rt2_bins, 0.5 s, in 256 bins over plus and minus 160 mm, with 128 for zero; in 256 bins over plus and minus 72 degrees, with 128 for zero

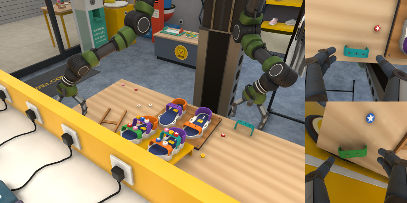R 678 -385 57, 16 13 -98, -63 78 0, 103, tips 0 -61 146, 12 60 146, -12 59 146. L 286 303 75, 12 0 -99, -1 -100 0, 97, tips 0 58 145, 12 -56 146, -12 -56 146. Base. Camera 1102 438 691, -64 -51 -57, -60 80 -3

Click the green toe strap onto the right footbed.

0 133 123 109 132 123 128 75 128 134 128 128 120 128 128 120 128 128 128 128 128 128 128 59 128 128 128 128 128 128 128 128 128 128 128 128
